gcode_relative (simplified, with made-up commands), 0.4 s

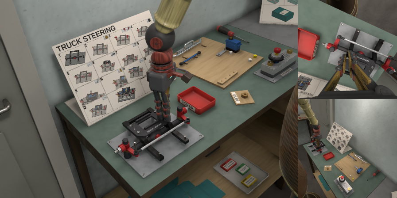R 446 336 957, -1 -1 -100, -49 87 0, 7. Base. Camera -200 773 1621, 68 -40 -61, -55 -83 -7

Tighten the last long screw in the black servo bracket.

G91 G1 X0.0 Y0.7 Z0.4 A0.2 B-0.1 C-6.8 S0.0
